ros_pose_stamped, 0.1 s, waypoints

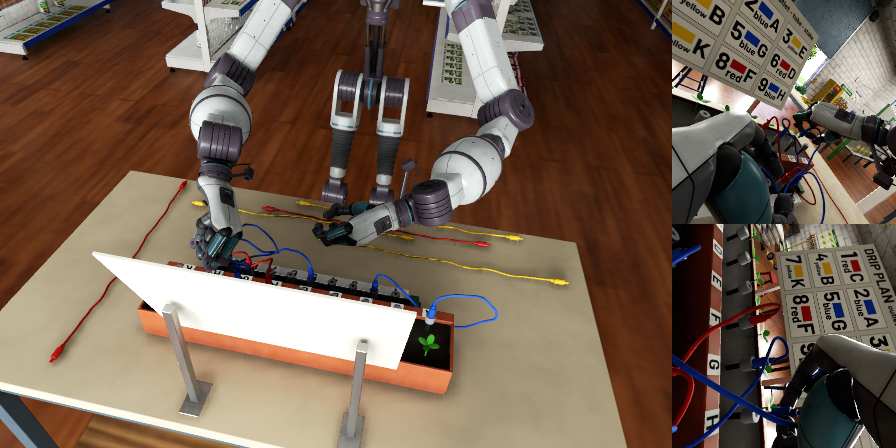R 989 -196 155, 53 -37 -76, 68 72 13, 1, tips 23 39 133, 28 66 136, 9 56 80. L 810 7 158, -21 -92 -32, -98 22 1, 12, tips 24 -36 134, 26 -81 135, 9 -54 93. Base. Camera 1590 176 861, -74 -13 -66, -20 98 4
right_pose: {position: {x: 0.9889, y: -0.1957, z: 0.1553}, orientation: {x: 0.366, y: 0.865, z: -0.069, w: 0.337}}
right_gripper: {position: 0.0013}
right_thumb: {thumb_x: 0.0229, thumb_y: 0.0393, thumb_z: 0.1334}
right_index: {index_x: 0.0276, index_y: 0.0656, index_z: 0.1358}
right_middle: {middle_x: 0.0086, middle_y: 0.0563, middle_z: 0.0799}
left_pose: {position: {x: 0.8099, y: 0.0072, z: 0.1584}, orientation: {x: 0.509, y: -0.634, z: 0.362, w: 0.457}}
left_gripper: {position: 0.0117}
left_thumb: {thumb_x: 0.0243, thumb_y: -0.0357, thumb_z: 0.1335}
left_index: {index_x: 0.0257, index_y: -0.0814, index_z: 0.1354}
left_middle: {middle_x: 0.0088, middle_y: -0.0541, middle_z: 0.0930}
base: {forward: 0.0000, left: 0.0000, turn_left: 0.000}

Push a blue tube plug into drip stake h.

right_pose: {position: {x: 0.9905, y: -0.1954, z: 0.1505}, orientation: {x: 0.365, y: 0.876, z: -0.077, w: 0.305}}
right_gripper: {position: 0.0000}
right_thumb: {thumb_x: 0.0258, thumb_y: 0.0562, thumb_z: 0.1262}
right_index: {index_x: 0.0312, index_y: 0.0499, index_z: 0.1259}
right_middle: {middle_x: 0.0086, middle_y: 0.0561, middle_z: 0.0794}
left_pose: {position: {x: 0.8096, y: 0.0068, z: 0.1585}, orientation: {x: 0.506, y: -0.635, z: 0.363, w: 0.457}}
left_gripper: {position: 0.0121}
left_thumb: {thumb_x: 0.0243, thumb_y: -0.0357, thumb_z: 0.1336}
left_index: {index_x: 0.0258, index_y: -0.0827, index_z: 0.1346}
left_middle: {middle_x: 0.0088, middle_y: -0.0542, middle_z: 0.0932}
base: {forward: -0.0001, left: 0.0006, turn_left: 0.001}
